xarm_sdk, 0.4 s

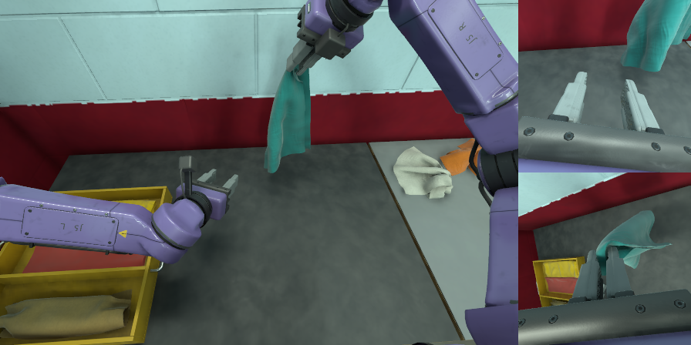R 580 -100 408, 40 40 -83, 5 -91 -41, 12. L 468 64 193, 84 -31 -45, -35 -94 0, 45. Base. Head -3 52. Camera 126 -4 644, 62 -3 -78, -5 -100 0
right.set_servo_cartesian([579.7, -100.4, 408.4, -153.7, -22.4, -7.4])
right.set_gripper_position(106)
left.set_servo_cartesian([468.2, 63.7, 192.8, -179.9, -62.9, -20.3])
left.set_gripper_position(407)
base.move(0.0, 0.0, 0.0)
head.move(-2.9, 51.6)

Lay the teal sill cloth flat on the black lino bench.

right.set_servo_cartesian([581.3, -62.8, 420.2, -150.4, -23.9, -6.6])
right.set_gripper_position(55)
left.set_servo_cartesian([465.3, 57.6, 193.3, -179.9, -65.5, -19.7])
head.move(-3.0, 51.6)
